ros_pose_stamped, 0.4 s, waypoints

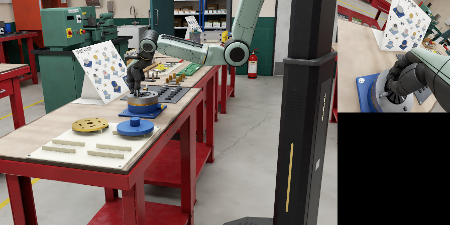R 565 193 101, 3 -2 -100, 90 -44 4, 0, tips 19 45 148, 32 63 150, 8 64 149, -13 52 68. Base. Camera -507 1352 490, 58 -76 -30, -80 -60 -2
pose: {position: {x: 0.5651, y: 0.1926, z: 0.1007}, orientation: {x: 0.848, y: 0.529, z: 0.010, w: 0.016}}
gripper: {position: 0.0000}
thumb: {thumb_x: 0.0193, thumb_y: 0.0448, thumb_z: 0.1481}
index: {index_x: 0.0318, index_y: 0.0626, index_z: 0.1500}
middle: {middle_x: 0.0079, middle_y: 0.0636, middle_z: 0.1494}
ring: {ring_x: -0.0134, ring_y: 0.0519, ring_z: 0.0675}
base: {forward: 0.0000, left: 0.0000, turn_left: 0.000}

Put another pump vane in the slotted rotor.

pose: {position: {x: 0.5650, y: 0.1927, z: 0.0971}, orientation: {x: 0.850, y: 0.526, z: 0.013, w: 0.017}}
gripper: {position: 0.0004}
thumb: {thumb_x: 0.0203, thumb_y: 0.0478, thumb_z: 0.1476}
index: {index_x: 0.0313, index_y: 0.0601, index_z: 0.1495}
middle: {middle_x: 0.0079, middle_y: 0.0616, middle_z: 0.1489}
ring: {ring_x: -0.0134, ring_y: 0.0520, ring_z: 0.0676}
